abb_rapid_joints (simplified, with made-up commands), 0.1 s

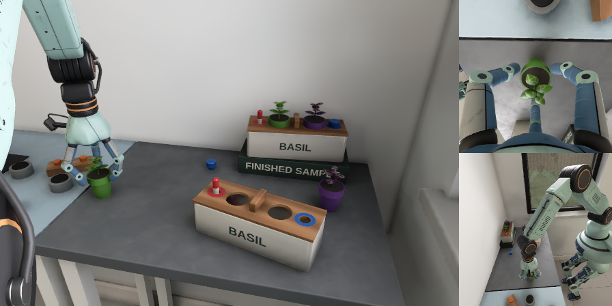R joints -26 38 93 -6 41 59, 467 241 860, 0 0 -100, 87 -48 0, 57, tips 0 -37 147, 31 18 146, -31 18 147. Torso joints 267. Base. Camera -95 -202 1261, 86 20 -48, 23 -97 -1
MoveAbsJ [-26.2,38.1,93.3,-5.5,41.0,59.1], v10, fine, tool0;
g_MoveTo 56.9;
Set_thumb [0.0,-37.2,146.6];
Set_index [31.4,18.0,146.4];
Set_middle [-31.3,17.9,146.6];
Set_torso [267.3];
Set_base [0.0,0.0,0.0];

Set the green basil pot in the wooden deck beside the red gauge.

MoveAbsJ [-26.1,38.3,93.4,-5.6,40.7,59.1], v20, fine, tool0;
g_MoveTo 47.3;
Set_thumb [0.0,-31.1,146.7];
Set_index [26.5,15.4,146.4];
Set_middle [-26.2,15.3,146.6];
